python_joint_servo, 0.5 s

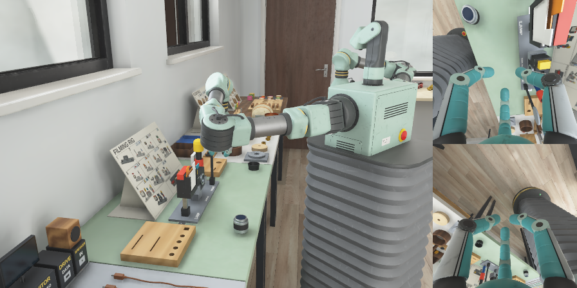R joints 108 69 -88 117 -123 130 34, 389 -360 280, 0 0 -100, -86 52 0, 19, tips 0 -18 146, 15 9 147, -15 9 146. L joints 78 76 -59 122 -135 139 54, 355 398 239, -1 0 -100, 48 87 0, 45, tips 0 30 146, 26 -15 146, -27 -15 147. Torso joints 428. Base. Camera -656 1187 670, 76 -58 -30, -61 -79 -2
right.servo_j([1.893, 1.204, -1.542, 2.040, -2.140, 2.271, 0.591])
right.gripper.move(0.019)
right.move_thumb(0.000, -0.018, 0.146)
right.move_index(0.015, 0.009, 0.147)
right.move_middle(-0.015, 0.009, 0.146)
left.servo_j([1.363, 1.335, -1.021, 2.132, -2.358, 2.433, 0.938])
left.gripper.move(0.045)
left.move_thumb(0.000, 0.030, 0.146)
left.move_index(0.026, -0.015, 0.146)
left.move_middle(-0.027, -0.015, 0.147)
torso.move(0.428)
base.move(0.000, 0.000, 0.000)

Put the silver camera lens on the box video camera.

right.servo_j([1.894, 1.202, -1.540, 2.045, -2.139, 2.273, 0.596])
right.gripper.move(0.020)
right.move_index(0.015, 0.009, 0.146)
right.move_middle(-0.016, 0.010, 0.146)
left.servo_j([1.359, 1.340, -1.020, 2.132, -2.355, 2.428, 0.936])
left.move_thumb(0.000, 0.030, 0.147)
base.move(0.046, -0.124, 0.273)
